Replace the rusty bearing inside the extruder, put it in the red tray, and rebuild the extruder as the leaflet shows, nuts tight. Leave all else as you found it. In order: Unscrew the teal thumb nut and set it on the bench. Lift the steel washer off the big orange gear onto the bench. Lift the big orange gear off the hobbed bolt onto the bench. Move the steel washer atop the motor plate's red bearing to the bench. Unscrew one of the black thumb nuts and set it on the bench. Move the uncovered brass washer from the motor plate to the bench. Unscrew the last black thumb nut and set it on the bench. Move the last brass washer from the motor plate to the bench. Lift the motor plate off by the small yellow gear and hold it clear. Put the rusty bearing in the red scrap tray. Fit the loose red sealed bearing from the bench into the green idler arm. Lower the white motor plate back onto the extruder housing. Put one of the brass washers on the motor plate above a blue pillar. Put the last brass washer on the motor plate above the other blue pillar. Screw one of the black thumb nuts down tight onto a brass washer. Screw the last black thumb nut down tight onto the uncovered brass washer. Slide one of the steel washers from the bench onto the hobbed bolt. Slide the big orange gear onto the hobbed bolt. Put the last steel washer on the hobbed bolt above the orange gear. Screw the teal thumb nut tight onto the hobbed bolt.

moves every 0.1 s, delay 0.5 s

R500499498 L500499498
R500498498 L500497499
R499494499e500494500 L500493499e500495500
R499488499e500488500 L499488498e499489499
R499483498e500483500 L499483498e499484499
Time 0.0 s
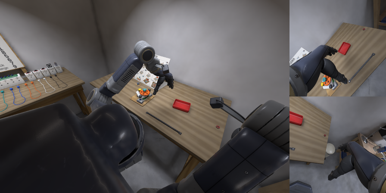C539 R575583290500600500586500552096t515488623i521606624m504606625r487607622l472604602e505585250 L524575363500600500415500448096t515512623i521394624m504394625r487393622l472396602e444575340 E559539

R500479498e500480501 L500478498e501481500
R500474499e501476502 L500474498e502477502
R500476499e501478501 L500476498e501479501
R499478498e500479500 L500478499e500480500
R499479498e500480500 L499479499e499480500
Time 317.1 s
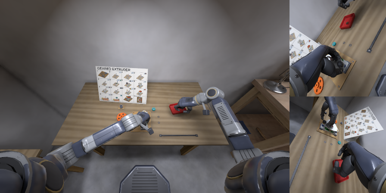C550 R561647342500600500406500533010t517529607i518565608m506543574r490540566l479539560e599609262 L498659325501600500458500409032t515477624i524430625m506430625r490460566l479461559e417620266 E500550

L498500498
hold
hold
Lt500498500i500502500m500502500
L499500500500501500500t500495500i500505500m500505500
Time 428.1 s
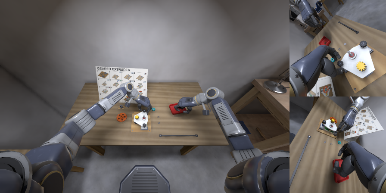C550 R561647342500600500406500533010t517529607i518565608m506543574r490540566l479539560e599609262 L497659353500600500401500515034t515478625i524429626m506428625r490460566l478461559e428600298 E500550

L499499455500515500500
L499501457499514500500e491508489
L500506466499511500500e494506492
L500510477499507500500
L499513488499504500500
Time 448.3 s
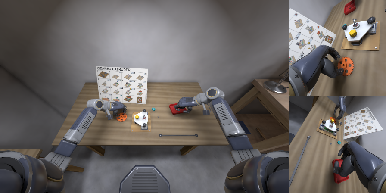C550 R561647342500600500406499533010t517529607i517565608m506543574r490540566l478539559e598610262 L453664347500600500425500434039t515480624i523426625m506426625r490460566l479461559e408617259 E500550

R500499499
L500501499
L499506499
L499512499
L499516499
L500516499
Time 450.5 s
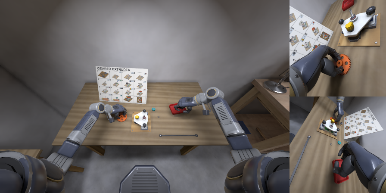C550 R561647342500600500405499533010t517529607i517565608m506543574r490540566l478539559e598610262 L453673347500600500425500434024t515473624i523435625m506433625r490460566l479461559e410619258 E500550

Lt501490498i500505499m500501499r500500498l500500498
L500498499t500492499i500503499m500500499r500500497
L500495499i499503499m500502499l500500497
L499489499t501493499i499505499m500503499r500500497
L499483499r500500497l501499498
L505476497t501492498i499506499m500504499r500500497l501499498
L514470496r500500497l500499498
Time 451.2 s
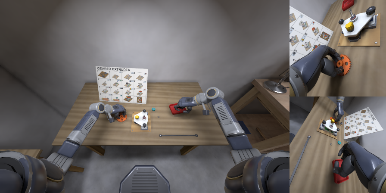C550 R561647342500600500405499533010t517529607i517565608m506543574r490540566l478539559e598610262 L453673347500600500425500434021t515473624i524437625m506437625r490460565l479461559e410618258 E500550

L525468494
L536470492499501501500r500499498l500500498
L541473491
L543475491500501500500e504496519
L544479490r499499499l500499499e507496520
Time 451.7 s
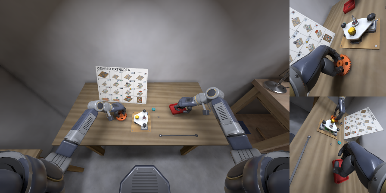C550 R561647342500600500405500533010t517529607i517565608m506543574r490540566l478539559e598610262 L454666347500600500425501434020t515472624i524438626m506438625r490460561l479460555e409618258 E500550

L546486489e512497521
L545492490e515498520
L541497491e515499518
L530501493500501499500
L517505496
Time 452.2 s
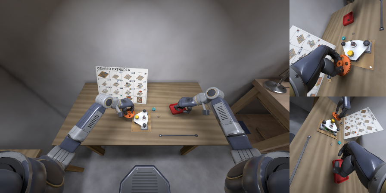C550 R561647342500600500405500533010t517529607i517565608m506543574r490540566l478539559e598610262 L473650344499600500424499435020t515472624i524438626m506438625r491459558l479460552e410616266 E500550

L507504498
L501502498
hold
hold
hold
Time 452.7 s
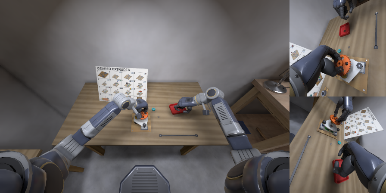C550 R561647342499600500405499533010t517529607i517565608m506543574r490540566l478539559e598610262 L495647339500600500423499436020t515472624i524438626m506438625r490458557l478459552e417615275 E500550

hold
hold
L498499499
hold
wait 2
L500503499
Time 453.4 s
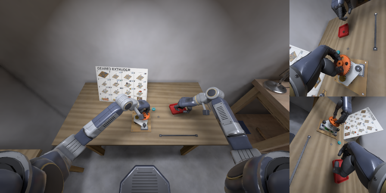C550 R561647342499600500405499533010t517529607i517565608m506543574r490540566l478539559e598610262 L497648339500600500423500436020t515472624i524438626m506438625r490458557l478459552e418616275 E500550

L500506500501500500500
L500506500
L499505499
L499505499
L499504499
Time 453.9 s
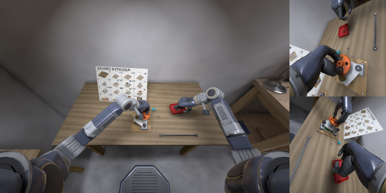C550 R561647342499600500405499533010t517529607i517565608m506543574r490540566l478539559e598610262 L497648339500600500423500436020t515472624i524438626m506438625r490458557l478459552e418616275 E500550

L499502499
hold
hold
L500503499
L500507499500499500500
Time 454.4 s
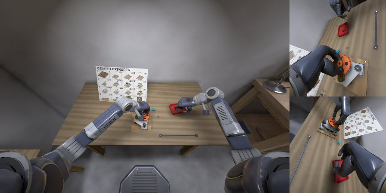C550 R561647342499600500405499533010t517529607i517565608m506543574r490540566l478539559e598610262 L497651339500600500423500436020t515472624i524438626m506438625r490458557l478459552e419617274 E500550

L499507498
L499505498
hold
Li499506498m500503499r500499499
L499501500m500502499
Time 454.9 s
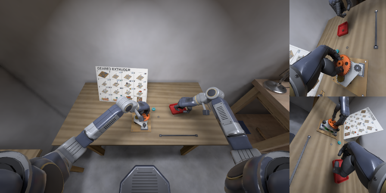C550 R561647342499600500405499533010t517529607i517565608m506543574r490540566l478539559e598610262 L497653339500600500423500436020t515472624i524438626m506438625r490458557l478459552e419617273 E500550

hold
hold
L499501499
L499503499
L499505499
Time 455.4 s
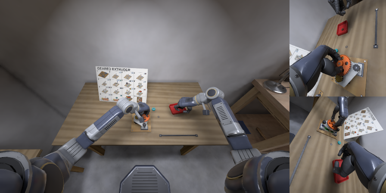C550 R561647342499600500405499533010t517529607i517565608m506543574r490540566l478539559e598610262 L497655339500600500424500435020t515472624i524438626m506438625r490458557l478459552e419618272 E500550

L499505499
hold
hold
Rt500499500 Lt500493499i500505499
Lt500498500i500502500m500501500
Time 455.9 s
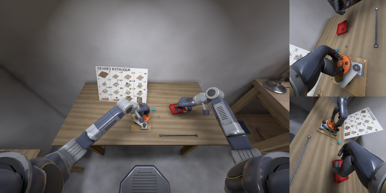C550 R561647342499600500405499533010t517529607i517565608m506543574r490540566l478539559e598610262 L497656339500600500424500435020t516472624i524438626m506438625r490457557l478459552e419618272 E500550

Lt500501500i500499500m500499500
Lt500502500i499498500m500498500
Lt500503500i499496500m500496500
Lt500504500i500495500m500495500
Lt500507499i500489499m500491500r500501502l500501502
Lt500504499i500488499r500502507l500502505
Lt500502500
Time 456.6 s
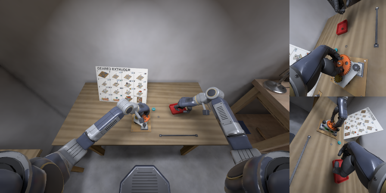C550 R561647342499600500405499533011t517528607i517565608m506543574r490540566l478539559e598610262 L497657339500600500424500435022t516474625i524437626m506437625r490457557l478459552e420618271 E500550

Li500499500r500501503
Li500502501r500500502l501500502
Lr500500502
Li500502500l501500502
Lr500500502l500500502
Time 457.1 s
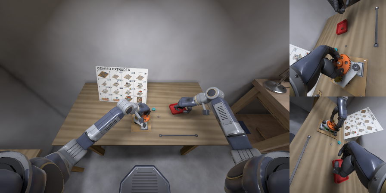C550 R561647342500600500405499533011t517528607i517565608m506543574r490540566l478539559e598610262 L497657339500600500424500435039t515480624i523425625m506428625r490459561l478461555e420618271 E500550

L499498499i501501500
L500493499
L500486499
L499480499
L497478499
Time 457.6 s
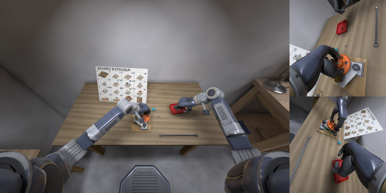C550 R561647342499600500405499533011t517528607i517565608m506543574r490540566l478539559e598610262 L497657339500600500424500435039t515480624i523426625m506427625r490459565l479461558e420618271 E500550

L489485499500502500500e491494504
R498500499 L478494499500504500500e486495496
R493503500500502500500 L464499500500505500500
R485507501500503500500 L454500500500507500500
R475514503500505499500 L450500500500508500500
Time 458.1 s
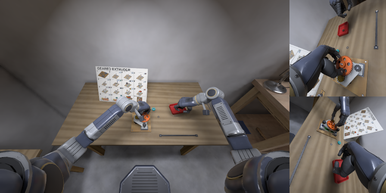C550 R561647342499600500405499533011t517528607i517565608m506543574r490540566l478539559e598610262 L497651339500600500424500435039t515480624i524426625m506427625r490460566l478461560e419617273 E500550

R466520506500507499500 L449499500500508500500
R461522508500508500500 L449498501499507500500
R460523508501509500500e484509505 L449498501499508500500e481490492
R460524507501509500500e484508505 L449499500500508501500e481489494
R461524507501509500500e483508507 L450498500500508501500e483489495
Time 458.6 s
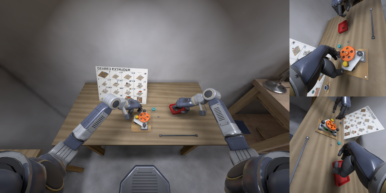C550 R557650343500600500407500536011t517528607i517565608m506543574r490540566l478539559e596611262 L480648339500600501418500443039t515480624i524426625m506427625r490459566l478461560e411616268 E500550

R466521506501507500500 L452497501500508500500e486489498
R474518504500506500500 L456498501500507500500e487489500
R486516502 L468499500500505500500e490491501
R495514500 L480499499500503501500
R501508499 L491498499
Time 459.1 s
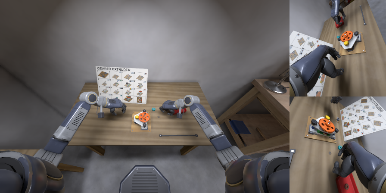C550 R535663347500600500414500550011t517528607i517565608m506543574r490540566l478539559e588616265 L452648340500600500410500456039t515480624i524426625m506427625r490459566l478461560e402612261 E500550

hold
hold
R500499499 L501500499
hold
hold
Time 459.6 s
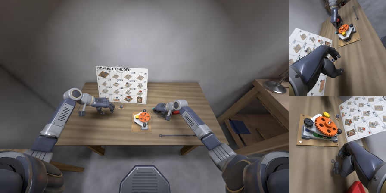C550 R526672349500600499417501556011t517528607i517565608m506543574r490540566l478539559e582618267 L434647340500600501407500464039t515480624i524426625m506427625r490460566l478461560e396607259 E500550

hold
L502500499
hold
hold
hold
R501505499
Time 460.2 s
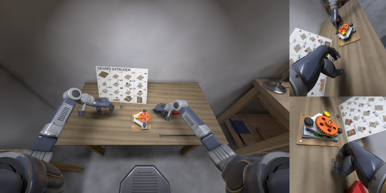C550 R526672349500600500417500556011t517528607i517565608m506543574r490540566l478539559e582619267 L433647340500600500407500464039t515480624i524426625m506427625r490460566l478461560e396607260 E500550

R501511498
R500514497
R501514498
R501510499
R501506499
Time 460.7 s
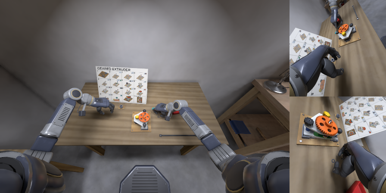C550 R526672349500600500417500556011t517528607i517565608m506543574r490540566l478539559e582619267 L434647341500600500407500464039t515480624i524426625m506427625r490460566l478461560e396607260 E500550

R500503499
Ri500501500
hold
hold
Rt500505500i500496501
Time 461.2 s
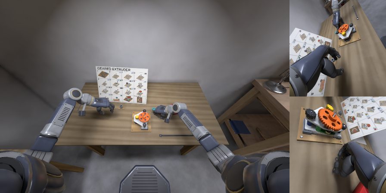C550 R526679349500600500417500556011t517528607i517565608m506543574r490540566l478539559e580620266 L434647341500600500407500464039t515480624i524426625m506427625r490460566l478461560e396607260 E500550

R501500499
Ri501495501
R501500498t501502500i501495500
Ri501495500
Rt500502500i500495500
R501500499t500500499i500499499
Rt500502497i500497497m500500497r500500497l501501498
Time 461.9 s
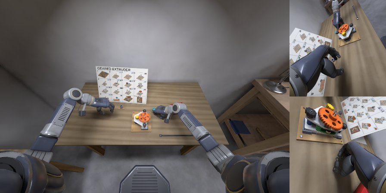C550 R526680349500600500417500556006t517532607i518563608m506543574r490540566l478539559e580620267 L434647341500600500407500464039t515480624i524426625m506427625r490459566l478461560e396607260 E500550

hold
Rt500504498i501496499m500500497r500500497l501500497
Ri501495499m500500497r500500497l500500498
Rm500500497l500500498
Rm500500497r500500497l500500498
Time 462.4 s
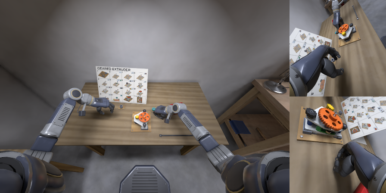C550 R526680349500600500417500556003t517533607i518558608m506543574r490540566l478539559e580620266 L434647341500600500407500464039t515480624i524426625m506427625r490460566l478461560e396607260 E500550

hold
Rm500500497r499501498l500501498
hold
R500499499
R500496499m500501499r500501499l500501499
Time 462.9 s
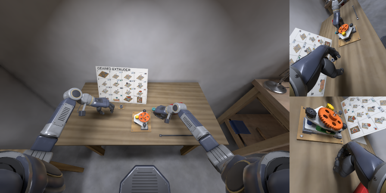C550 R526680349500600500417500556003t518533607i519559608m506544569r491540561l479540555e580620266 L434647341500600500407500464039t515480624i524426625m506427625r490460566l478461560e396607260 E500550

R501493499
R501492499
R500494499t500502499i501496498m500500501 L500499498
R500497499m500500502r500500501l501499501
Ri500497498l501499502
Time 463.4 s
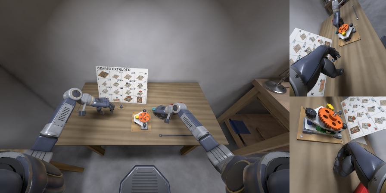C550 R526679349500600500417500556003t518533607i519559608m506544565r490541559l478541553e580620266 L434647341500600500407500464039t515480624i524426625m506427625r490460566l478461560e396607260 E500550

Rm500500502r500500502
hold
R501495499
R501488499
R496478498
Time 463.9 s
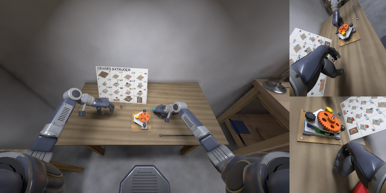C550 R526677349500600500417500556004t518533607i519558609m506544566r490542558l479541553e581619266 L434647340500600500407500464039t515480624i524426625m506427625r490460566l478461560e396607259 E500550

R488469495
R480464492e503496506
R472464489e501495509
R466468487e497496512
R462474486e493497514
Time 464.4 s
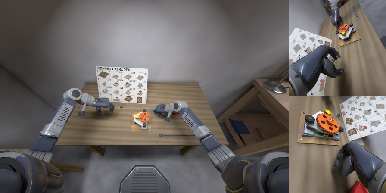C550 R526673349500600500417500556004t518533607i518559608m506544567r490542560l479541554e581619266 L434647340500600500407500464039t515480624i524426625m506427625r490460566l478461560e396607259 E500550

R462483486e490498513
R466492488e489499511
R475500490e491501507
R486506494e494502501
R495507497e497502498
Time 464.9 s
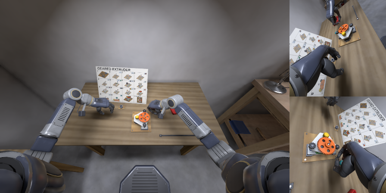C550 R512655344500600500417500556004t518533607i518559608m506544567r490542560l479541554e581618270 L434647340500600500407500464039t515480624i524426625m506427625r490460566l478461560e396607259 E500550

R500504499e499501499
Re501500500
hold
hold
hold
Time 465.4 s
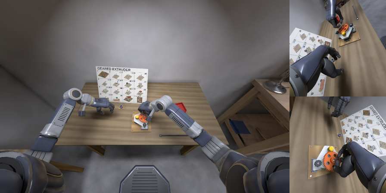C550 R498654339501600500417501556004t518533607i518559608m506544567r490542560l479541554e576618275 L434647340500600500407500464039t515480624i524426625m506427625r490460566l478461560e396607259 E500550

hold
hold
R501499499
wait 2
R501502498
R501504498
R501505499
R501504499
R500504499
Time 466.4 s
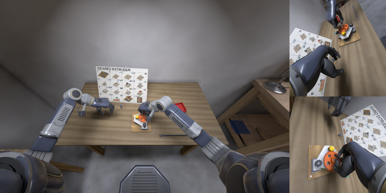C550 R498655339500600500417500556004t518533607i518559608m506544567r490542560l479541554e576618274 L434647340500600500407500464039t515480624i524426625m506427625r490460566l478461560e396607259 E500550

R500504499
hold
hold
hold
R501502498
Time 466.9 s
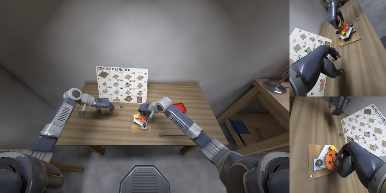C550 R498657339500600500417500556004t518533607i518559608m506544567r490542560l479541554e576619273 L434647340500600500407500464039t515480624i524426625m506427625r490460566l478461560e396607259 E500550

R501504499
R501503499
hold
hold
Rt499501499
Ri500499500
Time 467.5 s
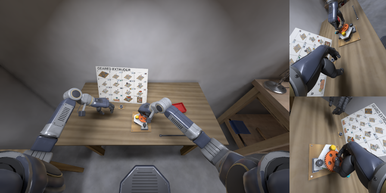C550 R498658339500600500417500556004t518533607i518559608m506544567r490542560l479541554e575619273 L434647340500600500407500464039t515480624i524426625m506427625r490460566l478461560e396607259 E500550

Rt500499500i500501500
Rt501497500i500502500
Rt501496500i500504499
Rt500497500i499506500m500500502r500500502l500500502
Ri499504500m500499505r500498503
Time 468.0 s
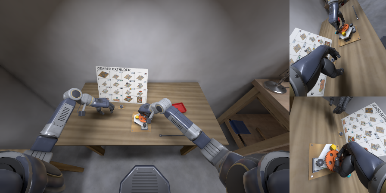C550 R498659339500600500417500556004t518533607i518559608m506544567r490542560l479541554e575619272 L434647340500600500407500464039t515480624i524426625m506427625r490460566l478461560e396607259 E500550

Rm500499505r500498503
Rm500500504r500499503l500500502
hold
Rr500500502
Rm500500501r500500502l500499501
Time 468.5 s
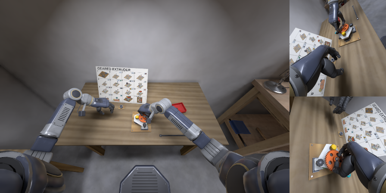C550 R498659339500600500417500556009t518529607i518563608m506544568r490541561l479541555e575619272 L434647340500600500407500464039t515480624i524426625m506427625r490460566l478461560e396607259 E500550

R501498499
R501493499
R501486499l501500501
R500477499
R500470499l500499501
R501473499
R501481499
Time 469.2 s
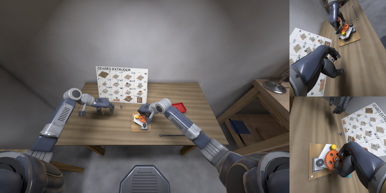C550 R498659339500600500417500556010t518529607i517565608m506544574r490540566l478540558e575619272 L434647340500600500407500464039t515480624i524426625m506427625r490460566l478461560e396607259 E500550

R501489499
hold
hold
hold
Rt500500501i500501502m500500501
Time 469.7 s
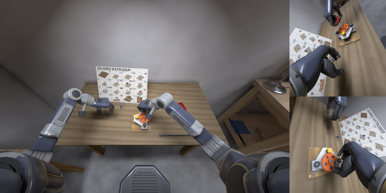C550 R498647339500600500417500556010t518529607i517565608m506544574r490540566l478539560e576617277 L434647340500600500407500464039t515480624i524426625m506427625r490460566l478461560e396607259 E500550

Rt500493509i499509511m499501512
Rt501479517i501524517m498511532
Rt500467515i505534513m499539546
Rt498468506i505526504m501559535
Rt497481500i505512499m502545517
Rt498491498i503506498m501526502
hold
